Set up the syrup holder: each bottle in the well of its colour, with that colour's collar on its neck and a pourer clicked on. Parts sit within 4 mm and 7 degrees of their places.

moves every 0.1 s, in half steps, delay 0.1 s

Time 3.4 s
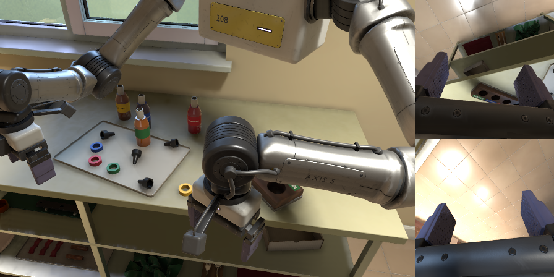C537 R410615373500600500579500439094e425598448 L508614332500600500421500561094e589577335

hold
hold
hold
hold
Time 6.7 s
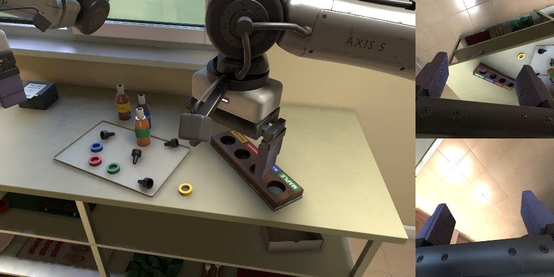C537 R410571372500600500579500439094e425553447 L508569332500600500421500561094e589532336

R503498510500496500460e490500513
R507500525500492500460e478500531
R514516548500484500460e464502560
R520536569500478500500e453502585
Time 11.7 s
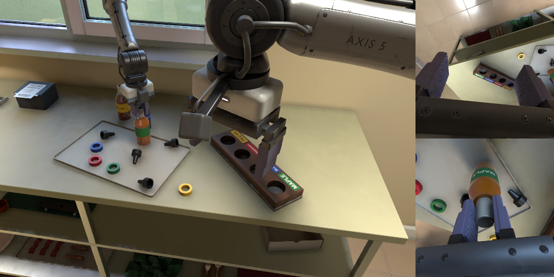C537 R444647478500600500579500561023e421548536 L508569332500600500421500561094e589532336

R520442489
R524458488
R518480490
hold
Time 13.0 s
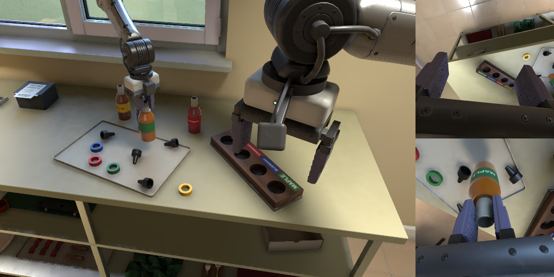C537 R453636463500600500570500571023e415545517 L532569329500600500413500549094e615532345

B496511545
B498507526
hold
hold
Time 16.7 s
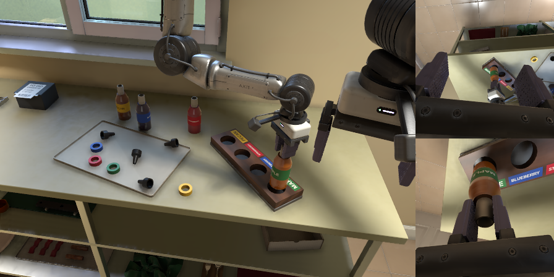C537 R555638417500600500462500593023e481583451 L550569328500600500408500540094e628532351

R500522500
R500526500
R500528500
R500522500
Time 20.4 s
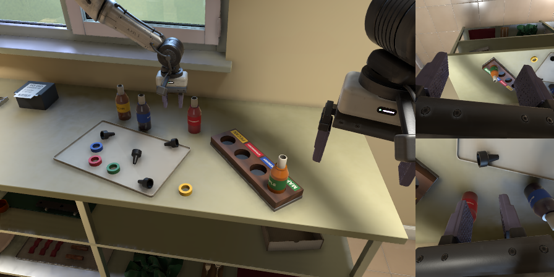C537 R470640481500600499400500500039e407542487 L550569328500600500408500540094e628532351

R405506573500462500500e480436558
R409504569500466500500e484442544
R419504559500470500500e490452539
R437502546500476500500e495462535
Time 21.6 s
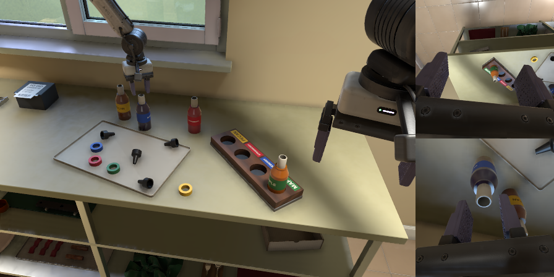C537 R441641504500600500408500462039e402523504 L550569328500600500408500540094e628532351

R502540499
R502540499500500500479
R500530500
R500516500
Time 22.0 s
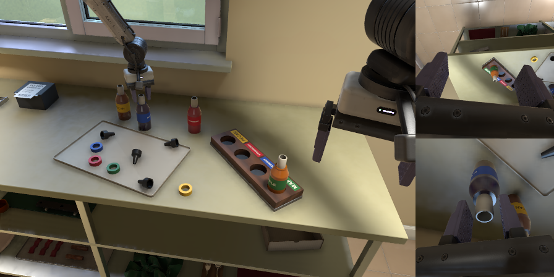C537 R441650504500600499408500462036e405530502 L550569328500600500408500540094e628532351

R498506501
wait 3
R500500500500500500493
R500500500500500500504
hold
hold
R500486500
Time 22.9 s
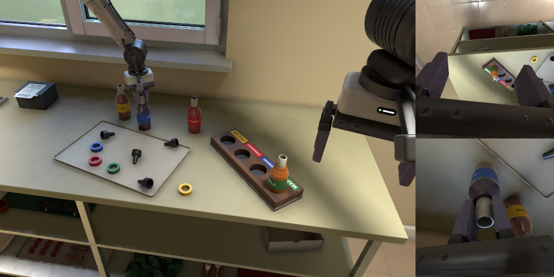C537 R441650504500600499408500462024e405531501 L550569328500600500408500540094e628532351

R503470497
R512450493
R529436482
R556438464
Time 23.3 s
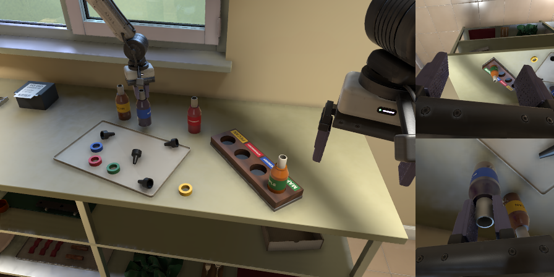C537 R443643503500600500408500462023e403527503 L550569328500600500408500540094e628532351

R579452448
R596472437
R599486434
R599494434
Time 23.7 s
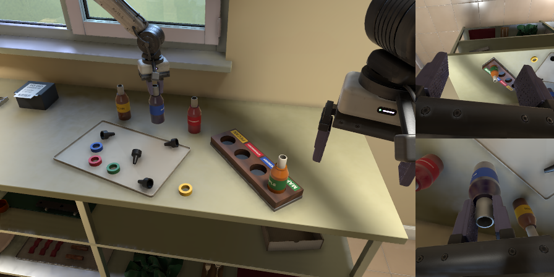C537 R459635492500600500408500462023e403527501 L550569328500600500408500540094e628532351

R600498436
R600500436e538584436
R600500433
R599498434
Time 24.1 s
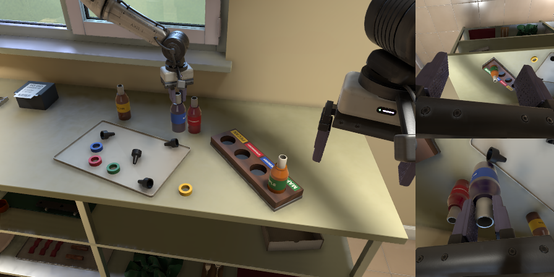C537 R479635479500600500408500462023e409544490 L551569328500600500408500540094e628532351

R600498436
R600498436
R599498434
R597498436
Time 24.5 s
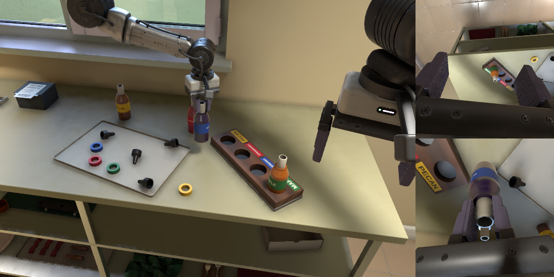C537 R502635463500600500408500462023e425563473 L550569328500600500408500540094e628532351

R599498434
R600496433
R599498434
R599498437
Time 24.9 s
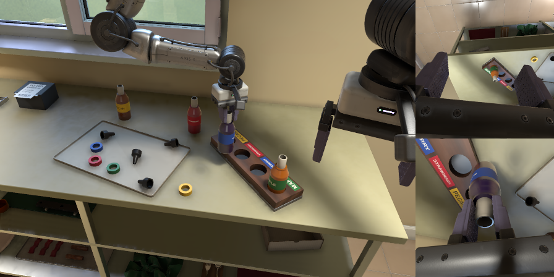C537 R522635450500600500408500462023e442574460 L550569328500600500408500540094e628532351

R596498437
R586502445
R567506455
R544510472
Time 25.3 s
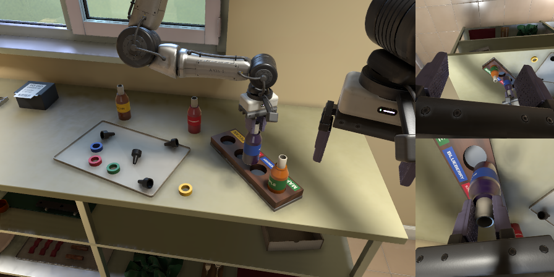C537 R538635439500600500408500462023e456578451 L551569328500600500408500540094e628532351

R526512481
R509510492
hold
hold
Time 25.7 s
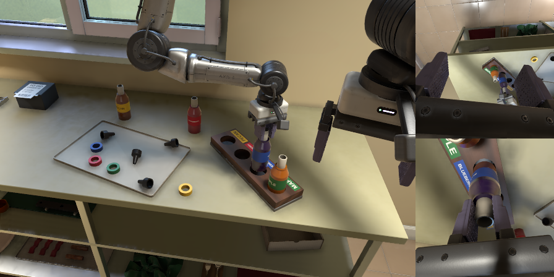C537 R543638436500600500408500462023e463580448 L550569328500600500408500540094e628532351

hold
R503508500
R503518500
R501522502
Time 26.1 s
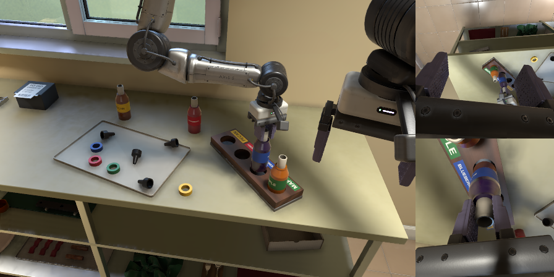C537 R543640436500600500408500462023e464580448 L550569328500600500408500540094e628532351

R500522500
R500526500
R500528500
R500524500
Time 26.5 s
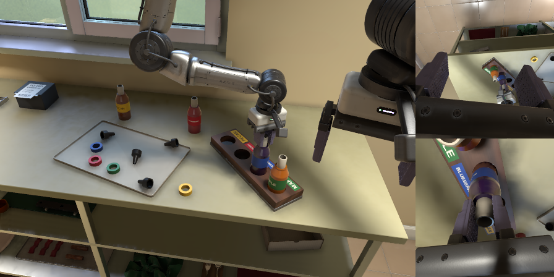C537 R543644436500600500408500462023e464580449 L550569328500600500408500540094e628532351

R499514498
R500506500
R500500500
hold
hold
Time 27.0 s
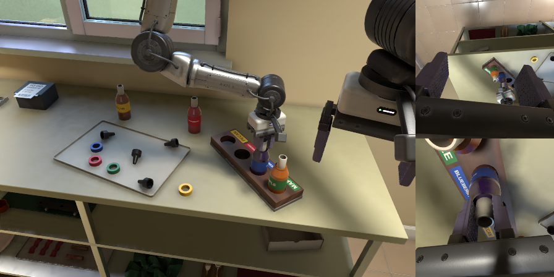C537 R543647436500600499408500462023e465581449 L550569328500600500408500540094e628532351

R500500500500500500516
hold
hold
hold
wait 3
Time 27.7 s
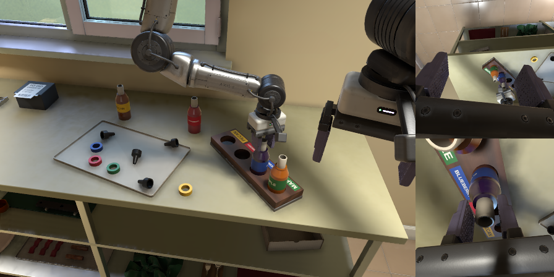C537 R543647436500600499408500462039e465581449 L550569328500600500408500540094e628532351

hold
R500492500
R500478500
R492462509e482496507
R476450525e467494517
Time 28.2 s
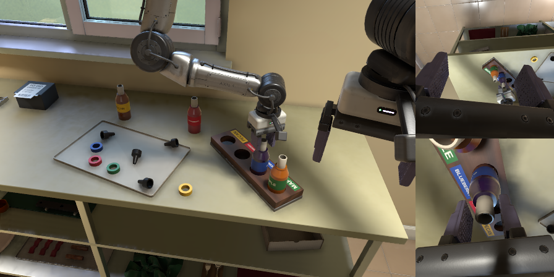C537 R543645436500600499408500462039e465580449 L550569328500600500408500540094e628532351

R460454549
R444472567
R434490580
R431502583
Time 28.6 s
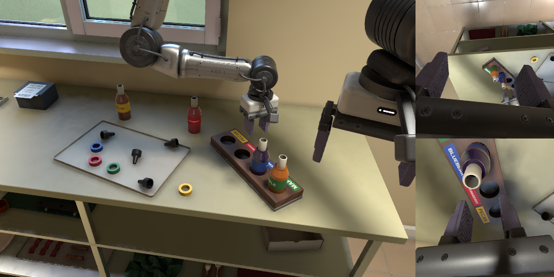C537 R536637445500600499408500462039e456579454 L550569328500600500408500540094e628531351

R431506583
R431508583
R431508583
R431508583
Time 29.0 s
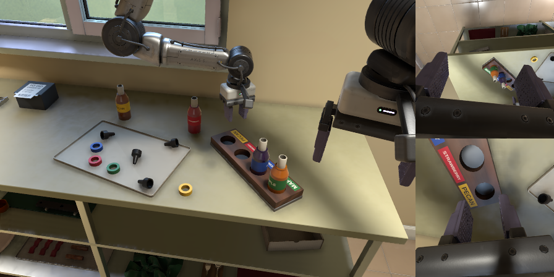C537 R522638462500600499408500462039e442575466 L550569328500600500408500540094e628531351

R429508584
R431508583
R431508583
R431508583
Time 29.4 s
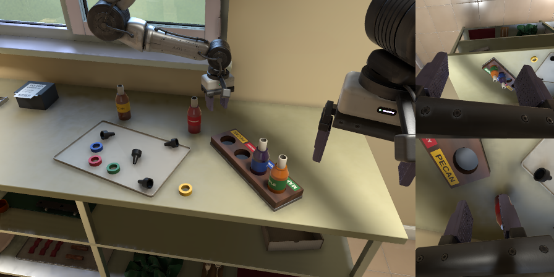C537 R506639481500600499408500462039e427565481 L550569328500600500408500540094e628531351

R434508580
R441506569
R453506554
R468504539e483476532
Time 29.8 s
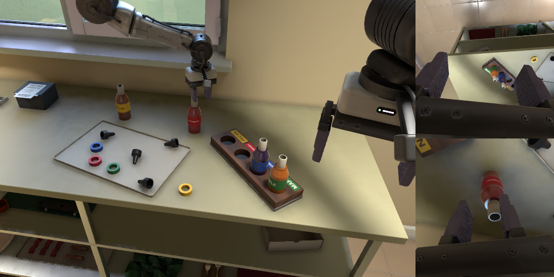C537 R494641495500600499408500462039e421559489 L550569328500600500408500540094e628531351

R481502524e490484529
R492500509e496492517
hold
hold
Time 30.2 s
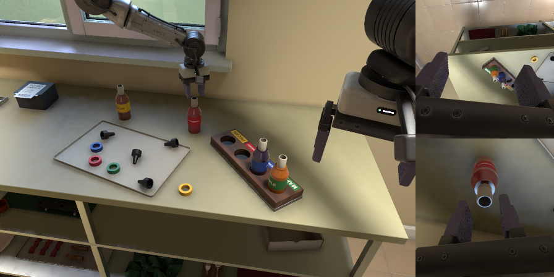C537 R490641501500600499408500462039e419555495 L550569328500600500408500540094e628532351

hold
R500514500
R500530500
R502540499
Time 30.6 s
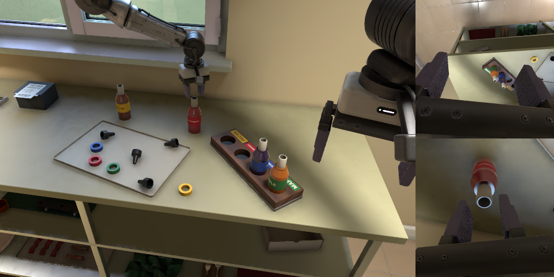C537 R489643501500600499408500462039e420556494 L550569328500600500408500540094e628532351

R502540499502500499479
R500530500
R500518500
hold
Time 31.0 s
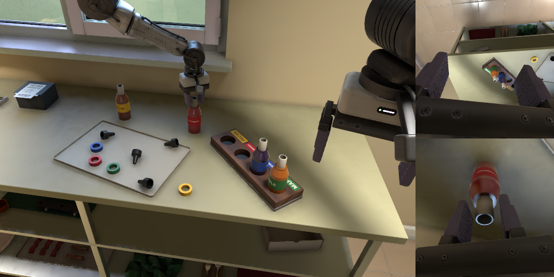C537 R490650501501600500408500462039e422559493 L550569328500600500408500540094e628532351

hold
hold
hold
hold
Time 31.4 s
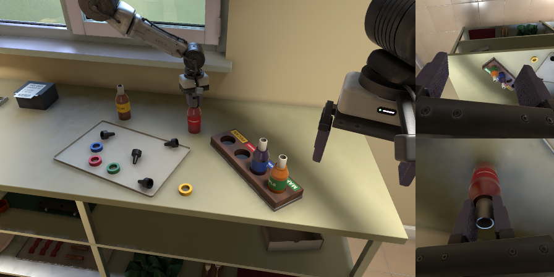C537 R490651501500600500408500462023e422559493 L550569328500600500408500540094e628532351

R500500500500500500493
R500500500500500500504
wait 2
R500486500500498500500
R503470497500496500500
R516452485500490500500
R532444466500484500500
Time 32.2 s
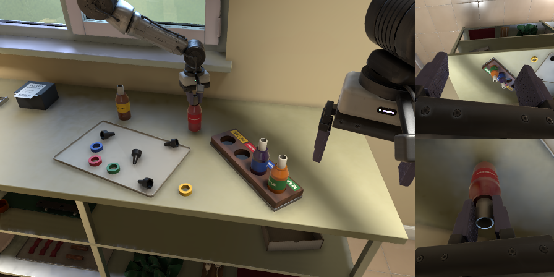C537 R490647501500600500408500460023e421558493 L550569328500600500408500540094e628532351

R554448440500480500500
R570460425500476500500
R581472416500474500500
R582478414500474500500
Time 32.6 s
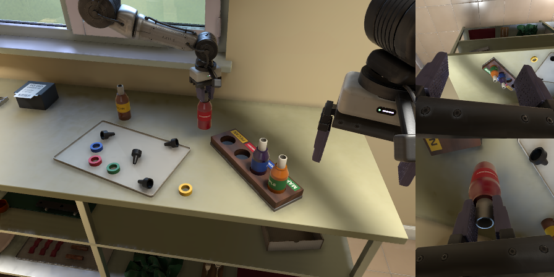C537 R502637488500600500416500446023e424562486 L550569328500600500408500540094e628532351

R581482413499474498500
R580482414499474498500
R581484413499476498500
R580488414499476498500
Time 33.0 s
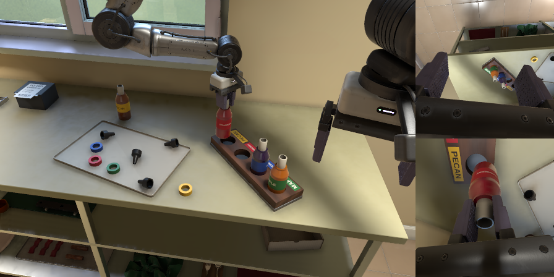C537 R520633468500600500428500430023e440574465 L550569328500600500408500540094e628532351

R568502426499478498500
R553514441500482500500
R532522466500488500500
R516522485
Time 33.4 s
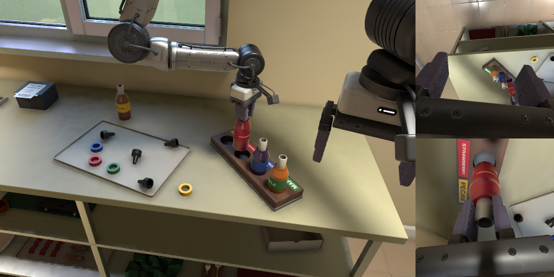C537 R531635456500600500438500422023e449576454 L550569328500600500408500540094e628532351

R503514497500498500500
hold
hold
R500508500
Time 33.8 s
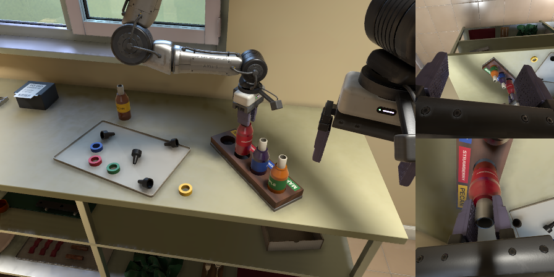C537 R532638455500600500439500421023e452577453 L550569328500600500408500540094e628532351

R500518500
R500522500
R500522500
R500526500
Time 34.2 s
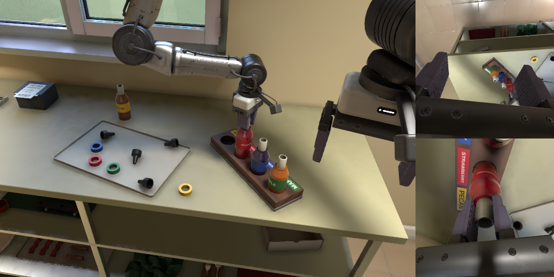C537 R532642455500600500439500421023e452577453 L550569328500600500408500540094e628532351

R500528500
R500522500
R500514500
R500506500
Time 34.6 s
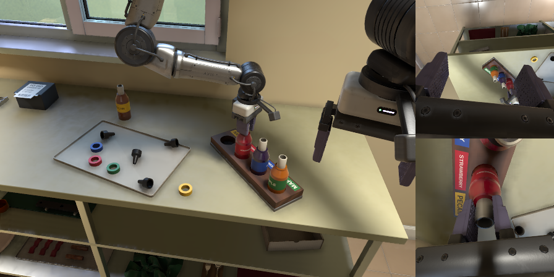C537 R532647455500600500439500421023e453578453 L550569328500600500408500540094e628532351

hold
hold
R500500500500498500516
hold
hold
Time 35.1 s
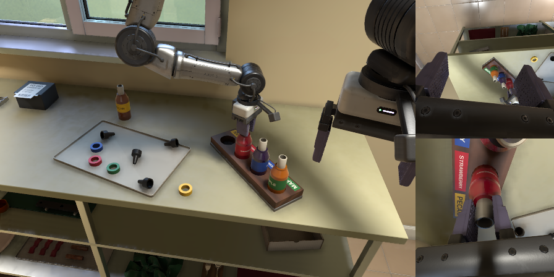C537 R532648455500600500440500420023e454578453 L550569328500600500408500540094e628532351

hold
hold
hold
R499498498
R499486498
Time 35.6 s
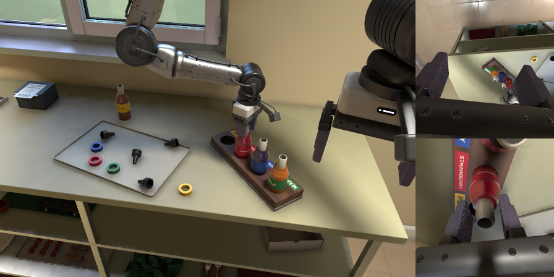C537 R532648455500600500440500420039e454578453 L550569328500600500408500540094e628532351

R496470501
R480454511500496500500
R459448526500492500500
R432460540500490500500
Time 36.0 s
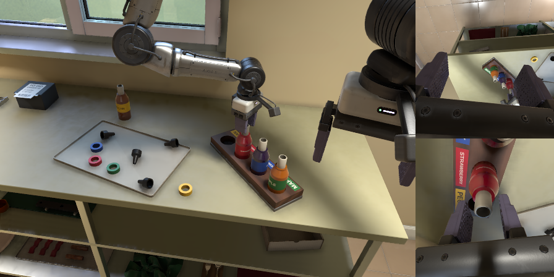C537 R531642455501600500440500420039e451577453 L551569328500600500408500540094e628532351

R414478550498488501500
R405494555501488502500e416458540
R404502556501488502500
R404504556500488500500
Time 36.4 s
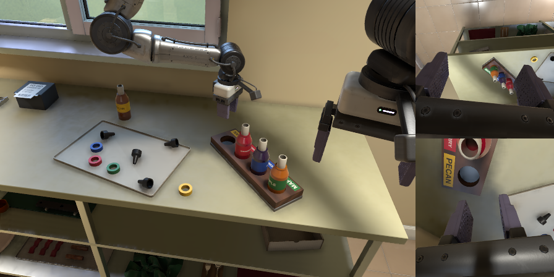C537 R515636465500600500447500415039e436570458 L550569328500600500408500540094e628532351

R404504556500488500500
R402506554500488500500
R405506555500488500500e433440563
R405504555500488500500e437436578
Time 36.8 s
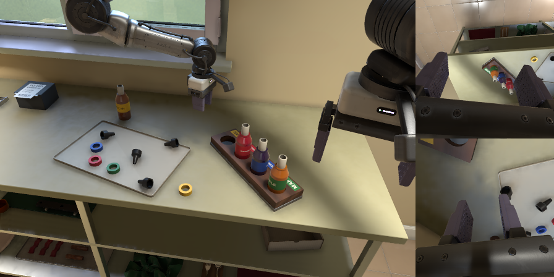C537 R495637476500600500455500411039e420559467 L550569328500600500408500540094e628532351

R405504557501488502500e445432571
R402504554500486500500e451428561
R404506553500488500500e458428568
R404506556500488500500e466430569
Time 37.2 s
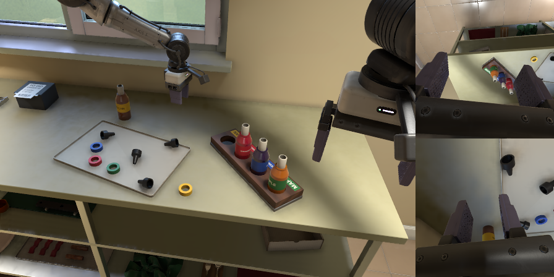C537 R473638489500600500464500407039e407541485 L550569328500600500408500540094e629532351

R403504559500488500500
R404504553500488500500
R404506553500488500500e485440554
R405506555500488500500e489444553
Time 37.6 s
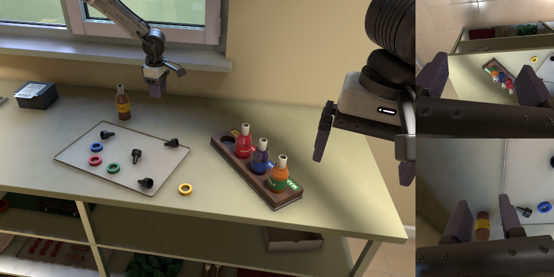C537 R455639499500600500471500404039e403531494 L550569328500600500408500540094e628531351

R404504556500488500500
R402504554500488500500
R405504555501488502500
R414504550501488502500
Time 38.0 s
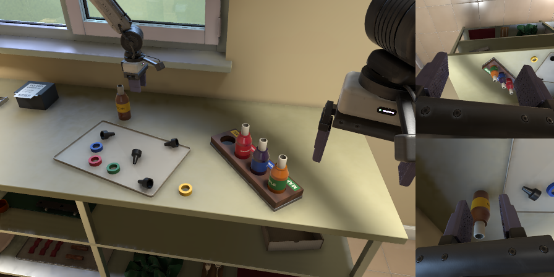C537 R436640511501600500480500402039e401520503 L550569328500600500408500540094e628532351

R426504542500490500500
R444502530500494500500
R464502522500496500500
R484502508
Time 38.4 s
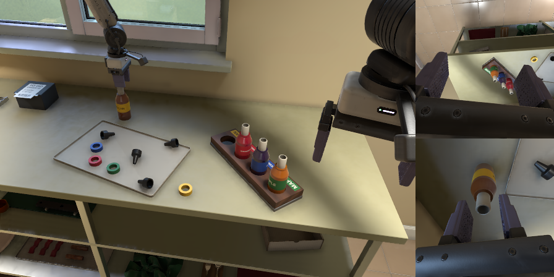C537 R420641520500600500486500401039e401516508 L550569328500600500408500540094e628532351

hold
R500500500
hold
hold
R500514500
